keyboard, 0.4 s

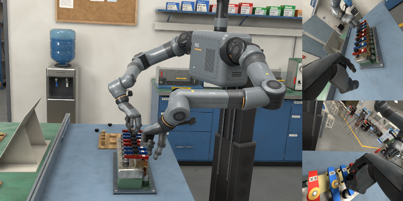R -61 538 1643, 0 100 0, 72 0 -69, 24, tips 17 27 123, 25 67 125, 6 67 125, -13 40 66. L 30 503 1263, -13 98 -11, 66 0 -75, 13, tips 16 -26 123, 25 -67 125, 6 -43 74, -13 -40 67. Base. Camera 719, 1 23 97, 100 -5 0

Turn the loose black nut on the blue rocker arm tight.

R> e13 x19 thumb 0 3 -1 index 1 -2 0 middle 0 0 -1
